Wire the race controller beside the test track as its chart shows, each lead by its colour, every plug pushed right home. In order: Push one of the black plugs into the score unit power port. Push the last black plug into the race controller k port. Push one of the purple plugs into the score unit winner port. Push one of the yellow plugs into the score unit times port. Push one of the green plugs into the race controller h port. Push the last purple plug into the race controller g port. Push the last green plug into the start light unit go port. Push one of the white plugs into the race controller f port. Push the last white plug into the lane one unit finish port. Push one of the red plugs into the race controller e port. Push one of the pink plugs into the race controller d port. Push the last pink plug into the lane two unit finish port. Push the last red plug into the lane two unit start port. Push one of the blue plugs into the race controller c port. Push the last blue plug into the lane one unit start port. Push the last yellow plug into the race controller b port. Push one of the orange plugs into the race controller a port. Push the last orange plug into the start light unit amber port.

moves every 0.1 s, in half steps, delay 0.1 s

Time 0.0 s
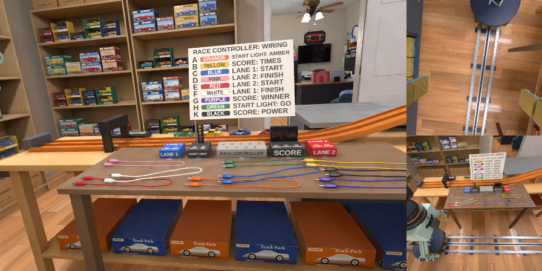C515 R421506305500600500518500598176e348333334

hold
B502500500
B507500500
B514500500
B522500500
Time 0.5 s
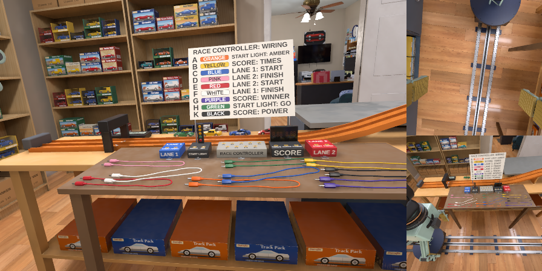C515 R423505305500600500518500598176e349333334

B529501500
B536501500
B541500501
B547500501
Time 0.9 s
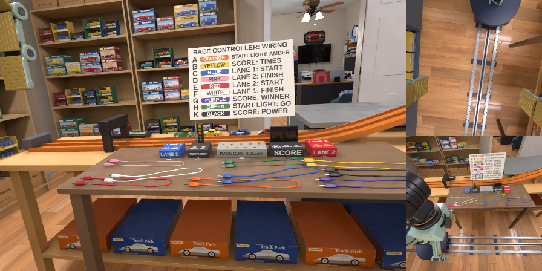C515 R436505303500600500518500598176e361332332

B552501500
B556501500
B560500500
B563500501
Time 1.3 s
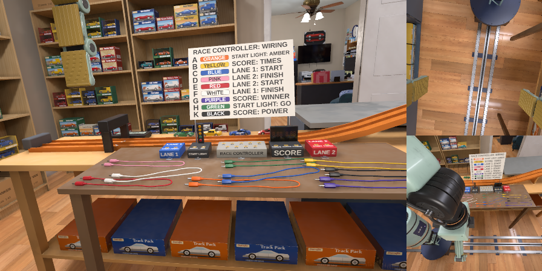C515 R459506299500600500518500598176e383333329

B565501501
B567501501
B568501500
B568501500
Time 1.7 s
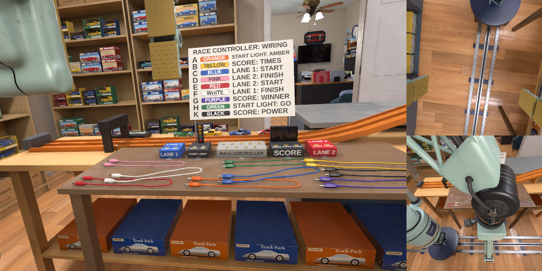C515 R488506295500600500517500598176e411333324

B567500500
B565500501
B563501501
B560501501
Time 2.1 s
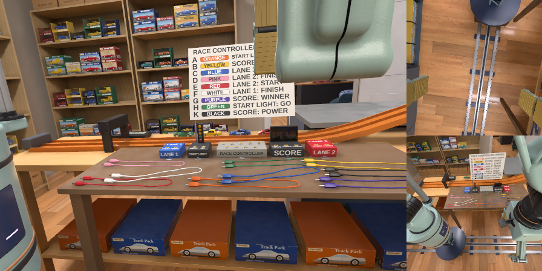C515 R516506290500600500517500598176e440333319

B557500500
B552500500
B547500500
B541500500
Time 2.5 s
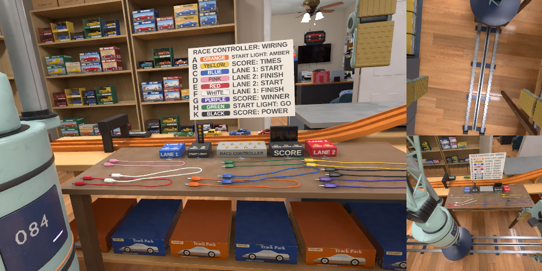C515 R540506286500600500517500599176e464333315

B536500500
B529500500
B522501501
B515500500
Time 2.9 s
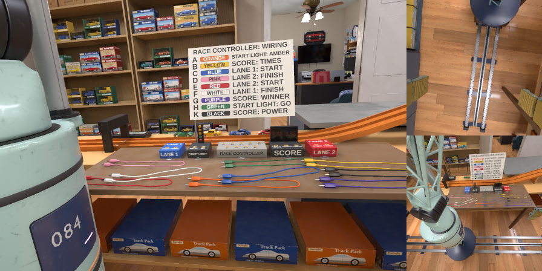C515 R554506284500600500517500599176e480333313

B508499500
hold
hold
hold
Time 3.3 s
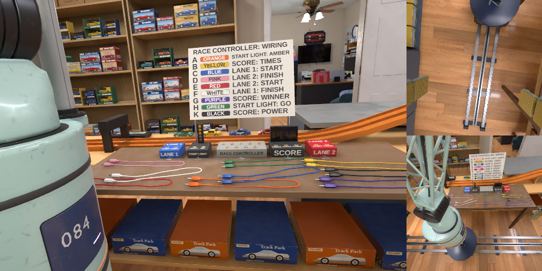C515 R557506284500600500517500599176e484333312

hold
hold
hold
R506504508501502502478
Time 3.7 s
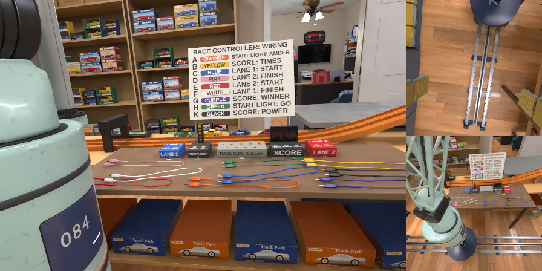C515 R557506283500600500517500599176e484333312

R515510519504504505460
R533520538509508509460
R546528556513512514460
R557536582517516518460
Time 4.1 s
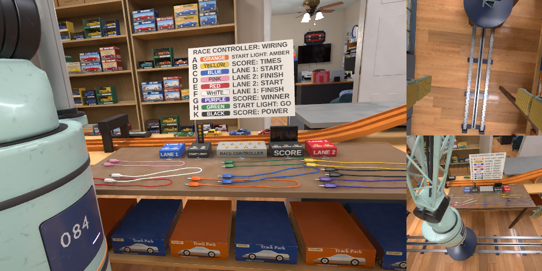C515 R562508289495600504522497598160e490335312

R566540600518518520460
R565540609521518521460
R561540613521518521460
R555538615521518521460
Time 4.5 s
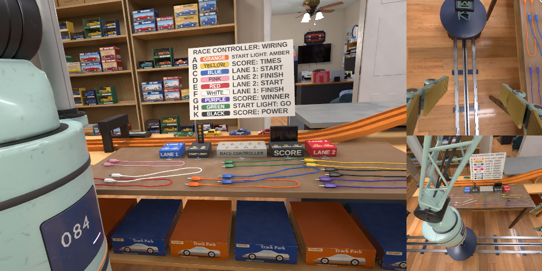C515 R575517311480596517536491593103e510347315

R551534620521516521460
R547532621522514523460
R542532624520514524460
R538530626520512524468
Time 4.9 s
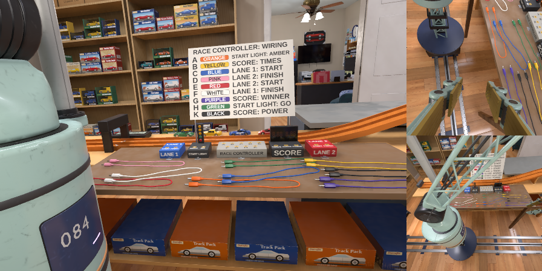C515 R585524337465589531547489587045e530363321

R534528625520512524500
R529526625518512525500
R525524625518510525500
R517520613517508523500
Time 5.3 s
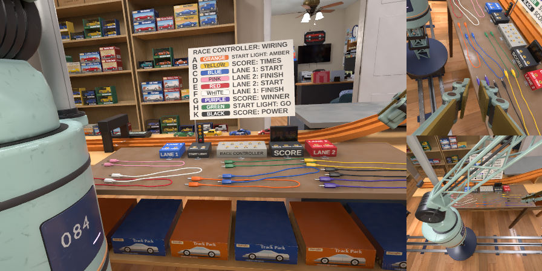C515 R592530364451577541556491583020e546381331

R513516591515508519500
R506508561512506512500
R503504536508506507500
hold
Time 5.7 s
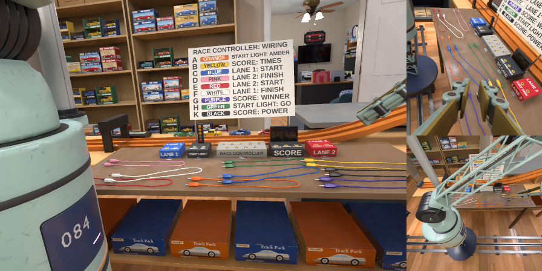C515 R594532382443567548559493580020e556394340

R502502504
hold
hold
R500510509501496502500
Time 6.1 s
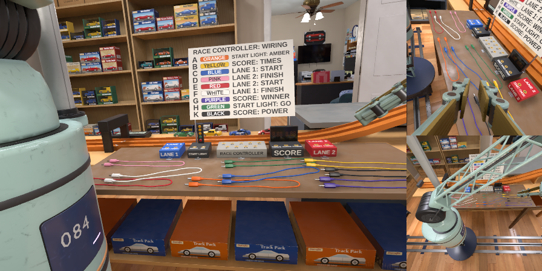C515 R594533383443566550561492579020e557396340

R501524522502488504500
R505548548501478511500
R505564568500470515500
R506572576501468517500
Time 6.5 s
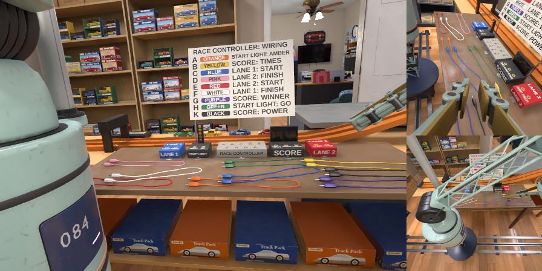C515 R595539390435562543551495586020e561404346

R503570569503470516500
R502568561503472516500
R502570547502472514500
R502574532502474514500
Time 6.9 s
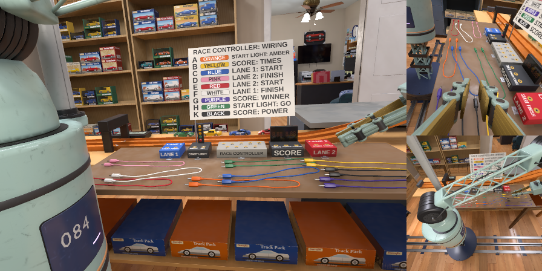C515 R596554404420553526530499595020e571433364

R501562517503480512500
R499540507502488508500
R498518501502494504500
hold
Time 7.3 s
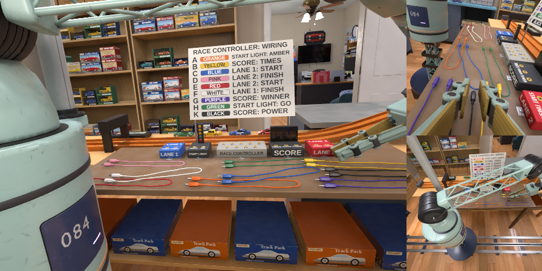C515 R596565407413547515517500599020e574458373

hold
hold
R498506501
R495512503
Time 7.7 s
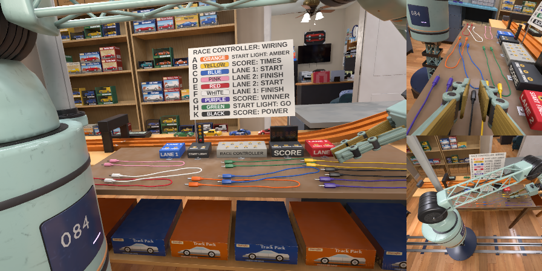C515 R596566407413547515516500599020e574460374

R491520504
R489526505
R490528502
R494524501
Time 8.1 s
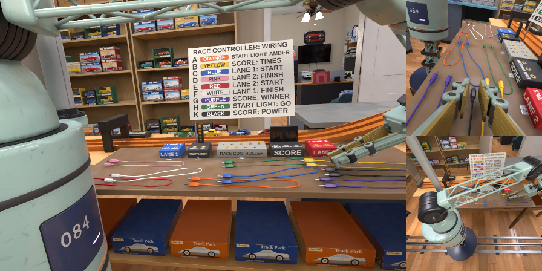C515 R594570408413547515516500599020e574461374

R496516502
R498508501
hold
hold
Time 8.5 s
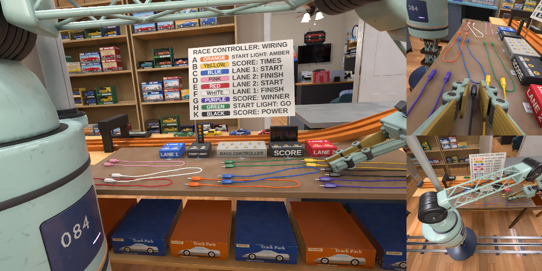C515 R593573408413546515516500599020e574464375

hold
R500502500499500498480
hold
hold
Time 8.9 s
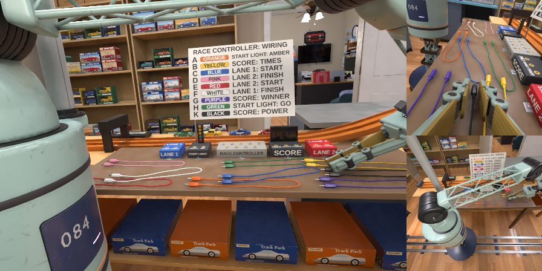C515 R593573408413547515517500599014e574463375

hold
hold
hold
R500496500503498497500
R500490500506494493500
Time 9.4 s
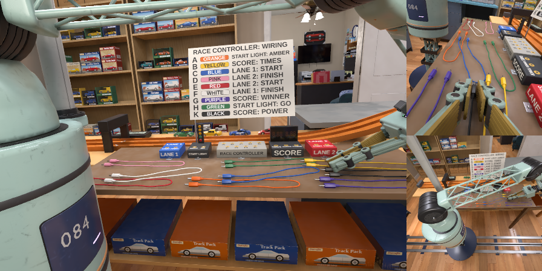C515 R593573408413547515517500599011e574463375

R498478501510486484500
R496470502515480475500
R494458501520474467500
R495454503520470462500
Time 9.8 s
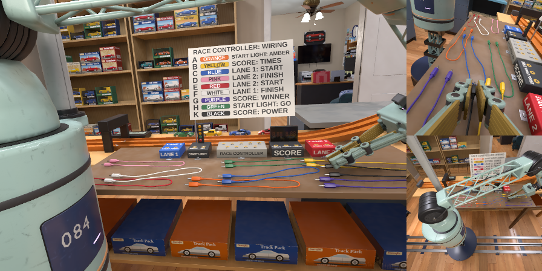C515 R592570408417554512508490599011e572451376

R494452507520468462500
R492452512522468461500
R490452518523468463500
R489452523523470463500
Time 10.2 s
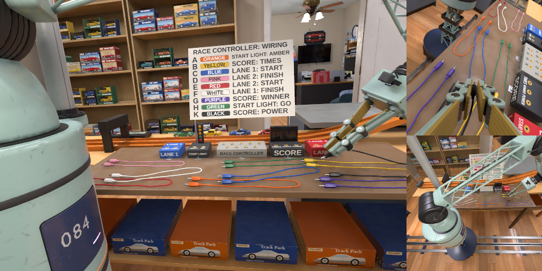C515 R591560410432573506481474595011e563421380

R488458527523470463500
R487460528524468462500
R487464530524470462500
R486468533524470462500
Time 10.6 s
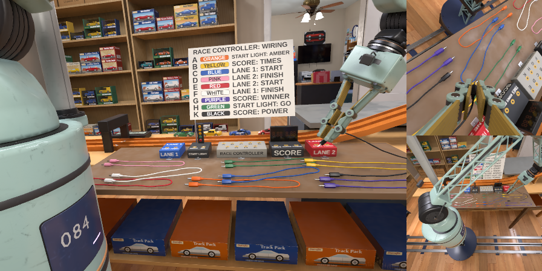C515 R588551415453588507451467581011e548394382

R486474537524470462500
R485480540524470462500
R487488543525470464500
R486496546524472467500
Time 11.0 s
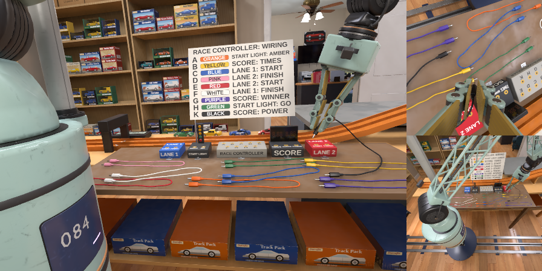C515 R585546423476596516426471561011e534374383

R487500543522474470500
R488502541521476473500
R489502543520480476500
R488504545517482479500
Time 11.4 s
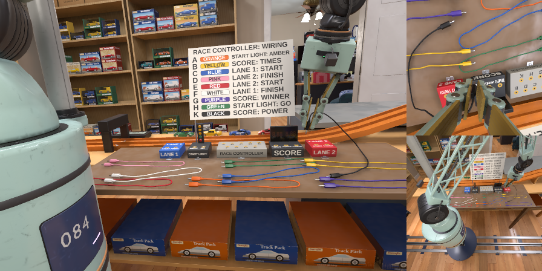C515 R581545432494596528410483539011e526366383

R490508544516484482500
R491514542515486484500
R494524534513486485500
R496534524511488486500
